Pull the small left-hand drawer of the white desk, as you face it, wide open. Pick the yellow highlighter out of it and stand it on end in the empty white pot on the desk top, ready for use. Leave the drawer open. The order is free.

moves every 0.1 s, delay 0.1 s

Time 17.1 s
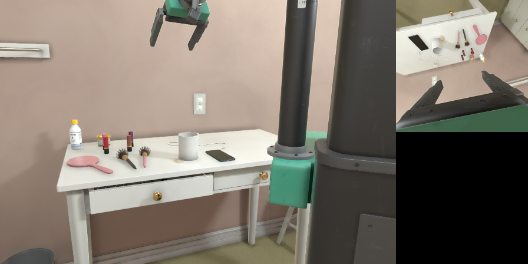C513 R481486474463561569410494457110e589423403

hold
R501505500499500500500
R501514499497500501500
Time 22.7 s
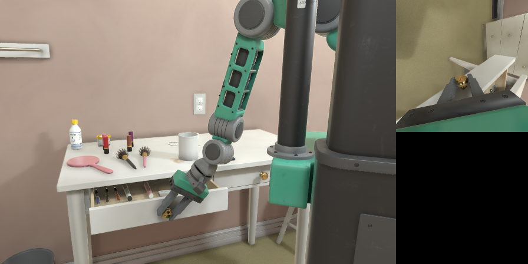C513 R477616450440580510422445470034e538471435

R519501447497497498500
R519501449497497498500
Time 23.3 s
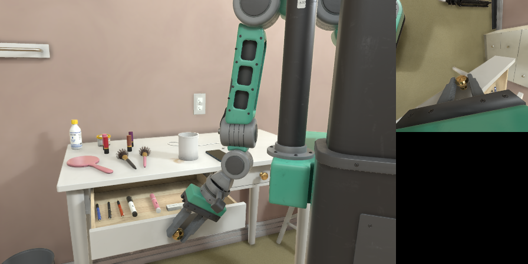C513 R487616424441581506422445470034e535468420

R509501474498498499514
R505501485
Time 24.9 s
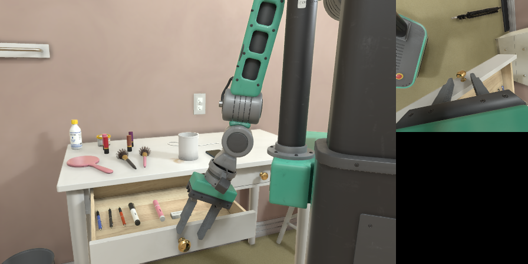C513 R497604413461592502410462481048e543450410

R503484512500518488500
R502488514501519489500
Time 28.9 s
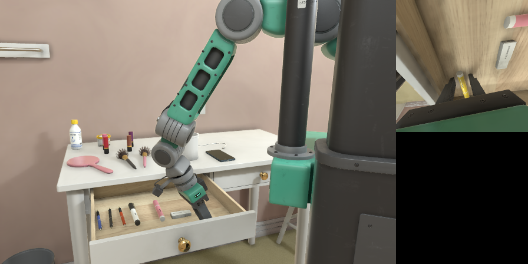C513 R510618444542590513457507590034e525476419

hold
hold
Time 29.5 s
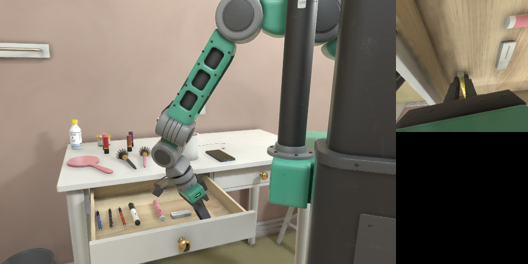C513 R510618444542590513457507590015e525476419

R498483501
R495470501501502504500
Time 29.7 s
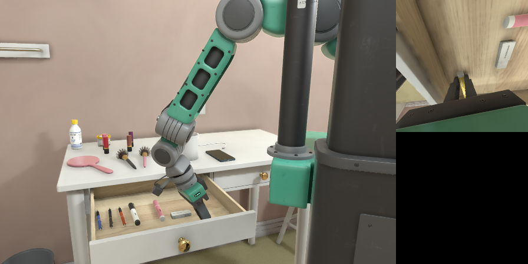C513 R510616444542590513457507590015e525476419

R494462502502505507500
R492456503503508512500
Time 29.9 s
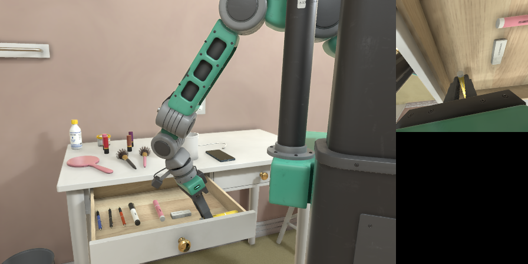C513 R509608444538592513459504591015e529467418

R491454504504511514500
R490453505504512516500
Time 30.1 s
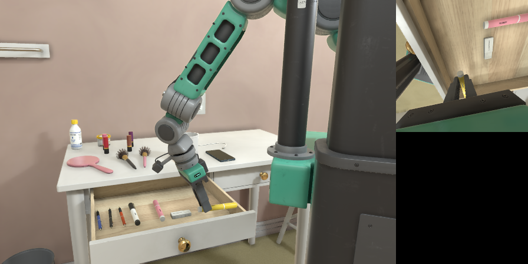C513 R508602445532594513463500593015e531463418

R490453506504512516500
R491454508504511516500
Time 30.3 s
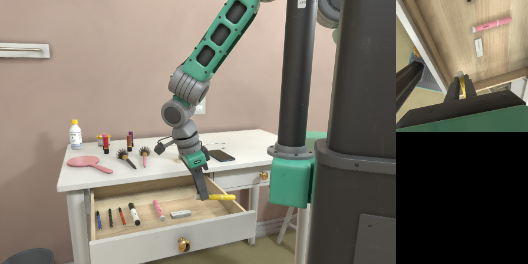C513 R505591446521597514473492596015e542449417

R491454511505511516500
R491454513505511516500
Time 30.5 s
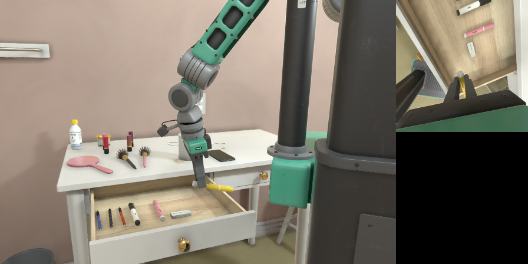C513 R504584447513598515479488597015e546446417

R490455516505512516500
R490456519504512516500
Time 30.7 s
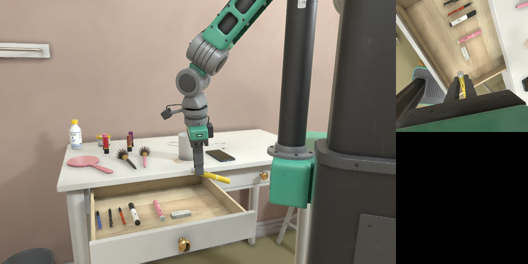C513 R502575450504598518488483598015e554439415

R491457522504511516500
R491458526505511516500
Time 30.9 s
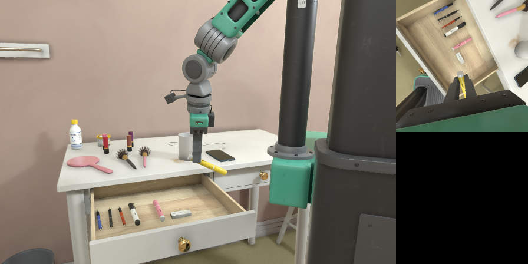C513 R500565455492597521500479598015e565433413

R492460529505511516500
R492463532505512516500
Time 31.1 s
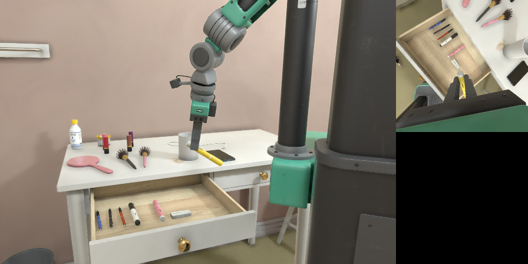C513 R499559459486596524507477597015e568431413

R492465536505512517500
R494469539505511516500
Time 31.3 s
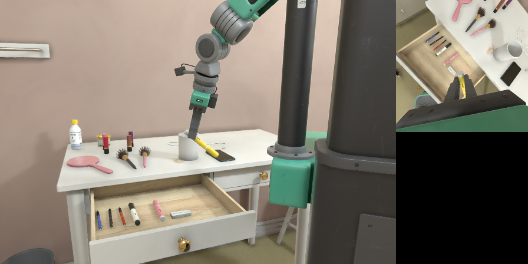C513 R497552465478593529518475595015e574429412

R493472542505511516500
R494475545505511517500
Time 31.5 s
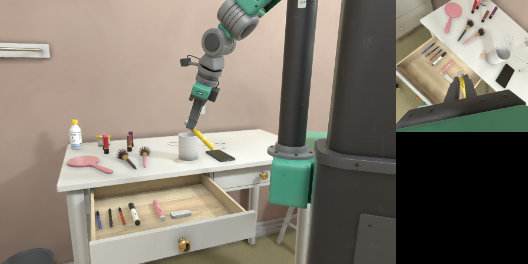C513 R496546472470589533527475593015e578428411

R495478546505512517500
R496482548505512517500
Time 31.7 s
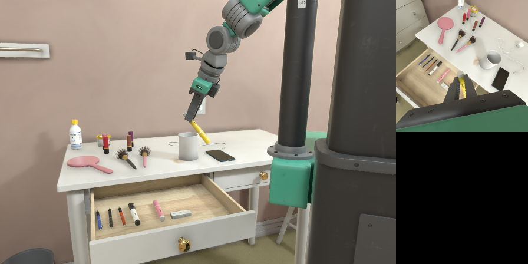C513 R494540483461583540539476589015e580428412

R496485548505511517500
R497489549505511517500
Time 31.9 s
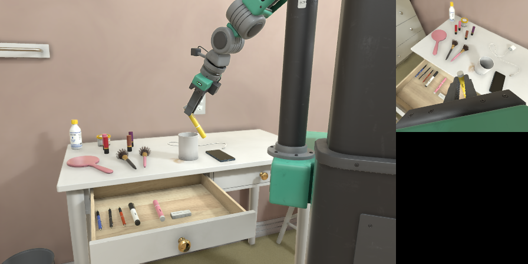C513 R494538490457579544546478586015e580428413

R498491549505511516500
R498494545505511515500
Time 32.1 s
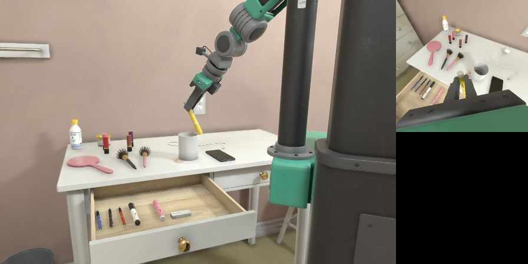C513 R493536500452573549555481582015e579429415

R499496540504509513500
R499498531504507511500
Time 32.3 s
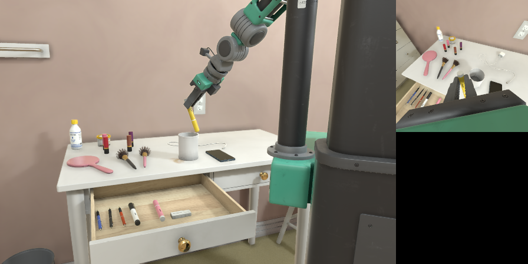C513 R492535508449567555562484577015e578430418

R500499521503505507500
R500500511502503504500
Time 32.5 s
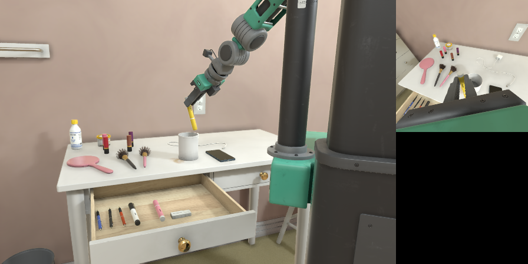C513 R492535514447562558566487574015e576431421

hold
hold
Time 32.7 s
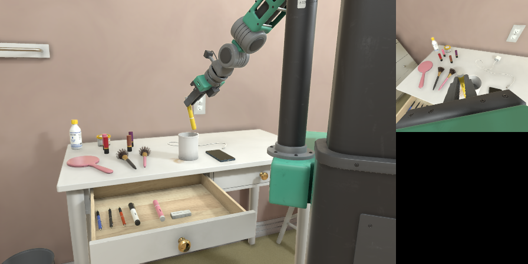C513 R492534516447560560568487573015e575432423

hold
R499501507500501502500
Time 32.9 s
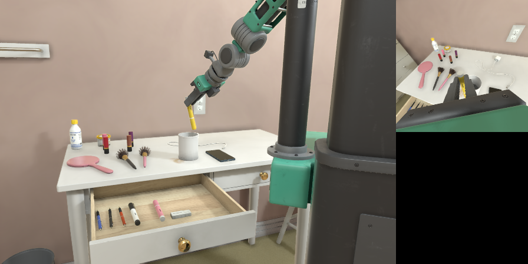C513 R492534516447560560568487573015e575432423

R497501516501503505500
R496503529502506508500
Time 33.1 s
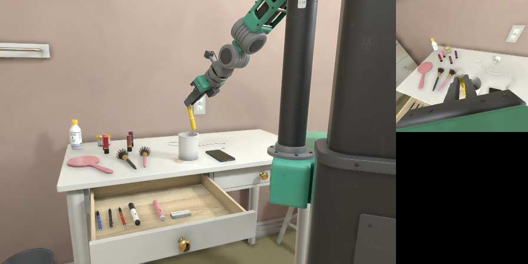C513 R492535517447559560568488572015e575432423

R494504538503507510500
R494508543504508512500
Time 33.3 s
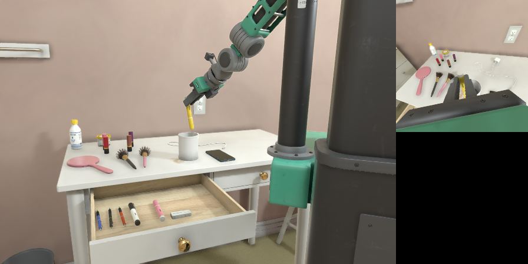C513 R491535523446555563572491569015e573434426

R494513543504508512500
R496524532503507510500
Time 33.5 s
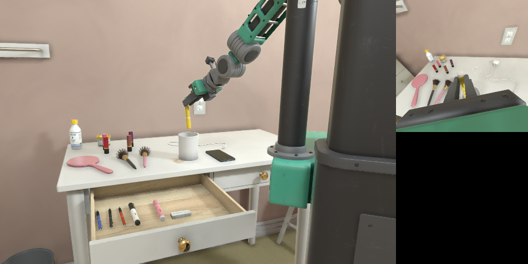C513 R490537531445550567576496565015e570437432

R498534520502505506500
R500541508501502503500
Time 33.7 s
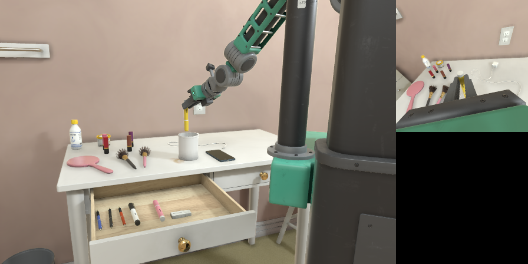C513 R489544538446545571579500561015e565445440

R500542502
R500542499
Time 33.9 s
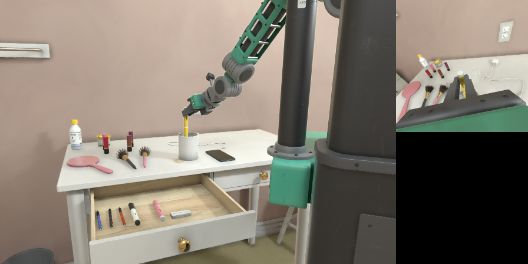C513 R489550539445544571579500561015e563447442

R500539499
R500532499
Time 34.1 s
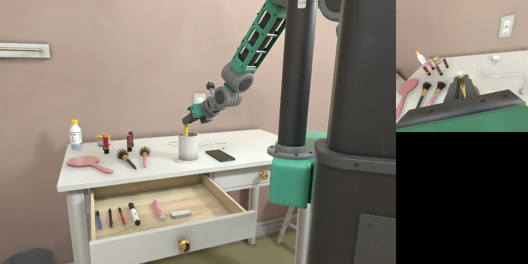C513 R489558539445544571579500561015e561452445

R501523500
R501517500
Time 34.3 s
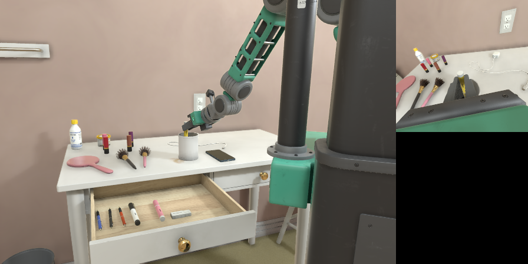C513 R489565538445544571579500561015e558457448

R500513500
R500509499
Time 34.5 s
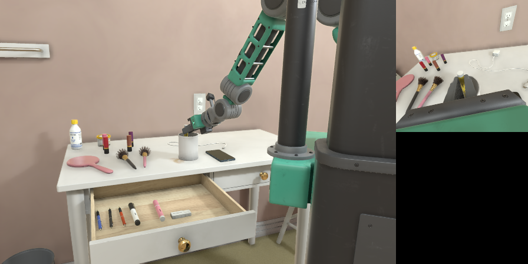C513 R489567539445544571579500561015e558458449

hold
hold
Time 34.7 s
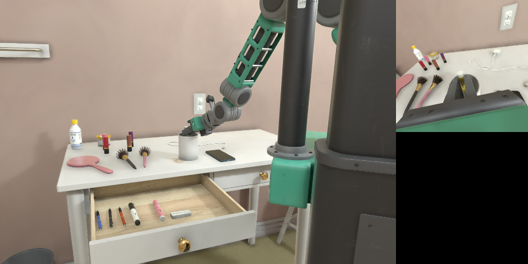C513 R489568539445544571579500561015e557460450

R501501500499500500513
hold
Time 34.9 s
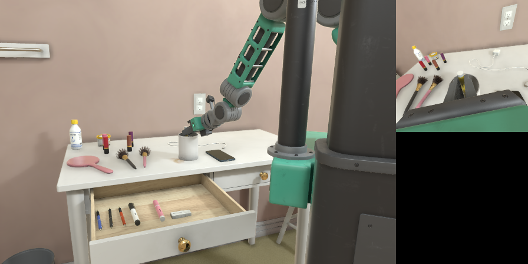C513 R489568538445544571579500561015e557460450

hold
hold
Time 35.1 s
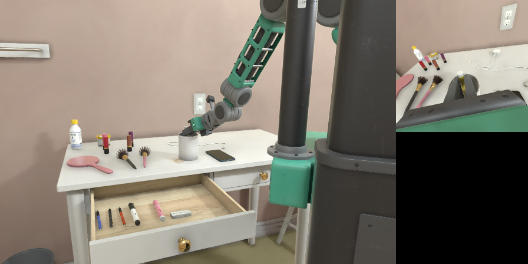C513 R489568539445544571579501561015e557460450

R500501499500500499500
hold
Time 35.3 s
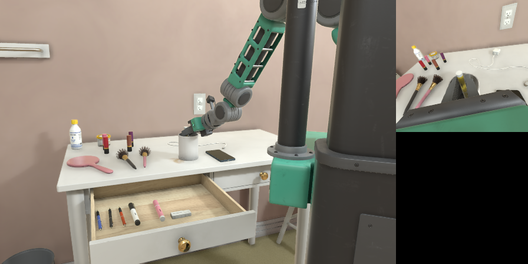C513 R489568538445544571579501561026e557460450

hold
hold
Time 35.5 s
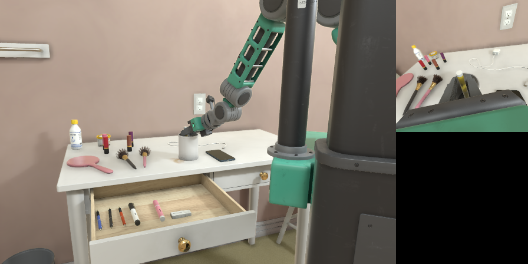C513 R489568538445544571579500561028e557460450

R502497499
R504492495
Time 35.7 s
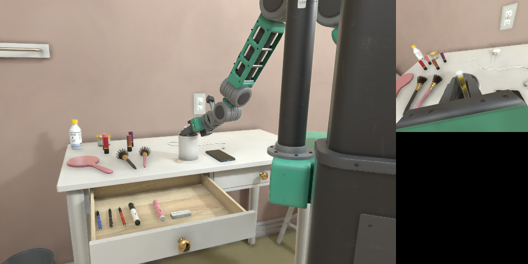C513 R489568538445544571579500561028e557460450

R508484490
R512476484
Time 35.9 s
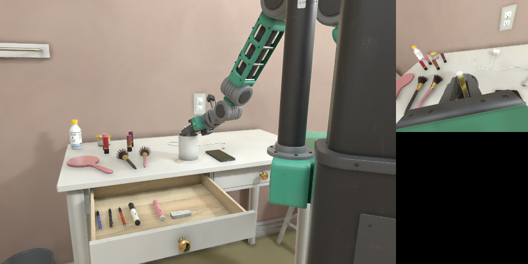C513 R490565537445544571579500561028e559457448

R517469478500500500540
R520464474500500500540
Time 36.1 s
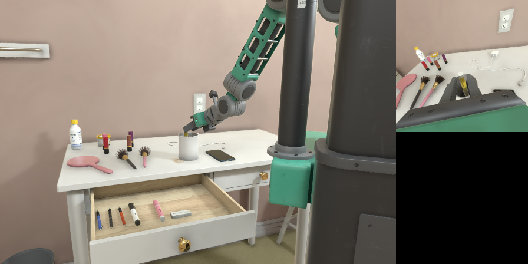C513 R492561534445544571579500561028e560455446

R521463472500500500540
R519467474500500500540
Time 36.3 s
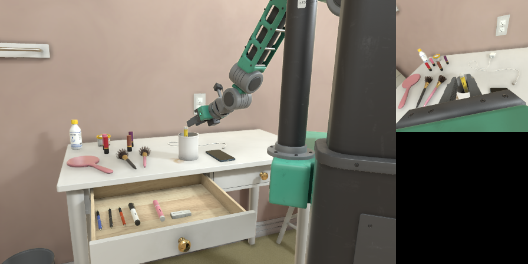C513 R496554529445544571579500561028e564448441

R516475479500500500540
R512482485500500500540
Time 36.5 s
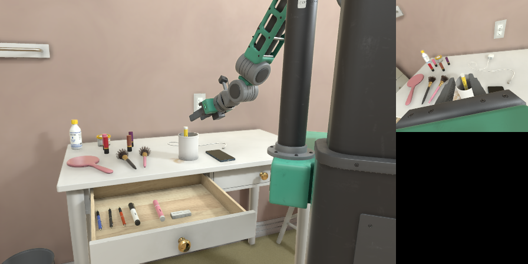C513 R500548524445544571579500561044e568442435

R507489492500500500540
R503494496500500500540
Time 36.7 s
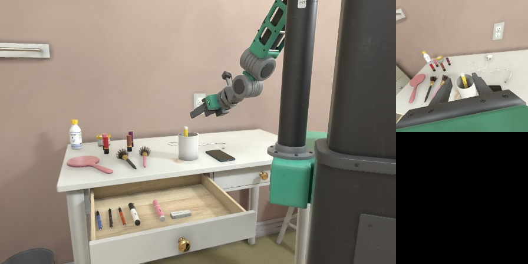C513 R502545521445544571579500561062e571439432

R501499499500500500540
R500500500500500500534
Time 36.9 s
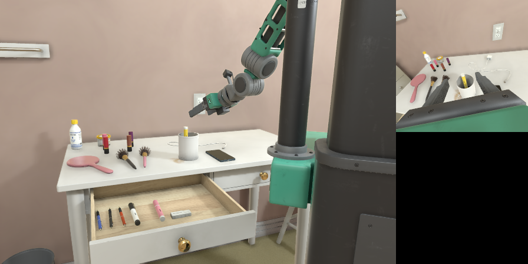C513 R503545521445544571579500561080e572438430

hold
hold
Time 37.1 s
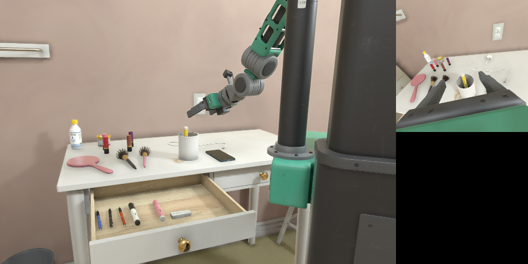C513 R503545521445544571579500561103e572438430

hold
hold
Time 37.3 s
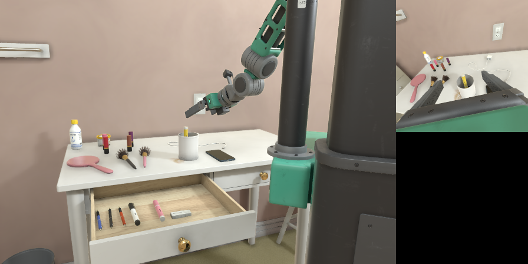C513 R503545521445544571579500561110e572438430

hold
hold
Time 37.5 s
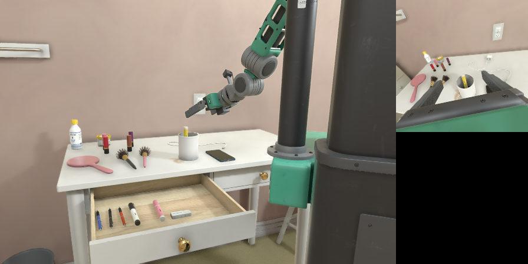C513 R503545521445544571579500561110e572438430

hold
hold
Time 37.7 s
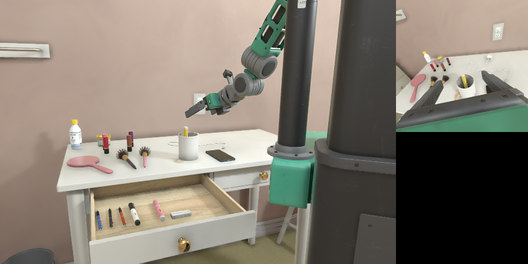C513 R503545521445544571579500561110e572438430

hold
hold
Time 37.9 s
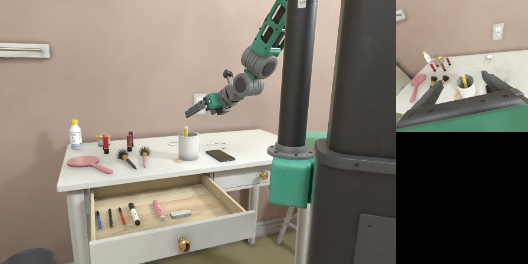C513 R503545521445544571579500561110e572438430

hold
hold
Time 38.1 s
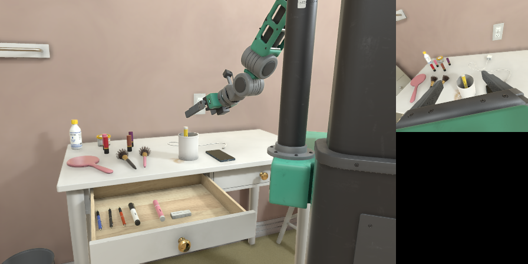C513 R503545521445544571579500561110e572438430

done
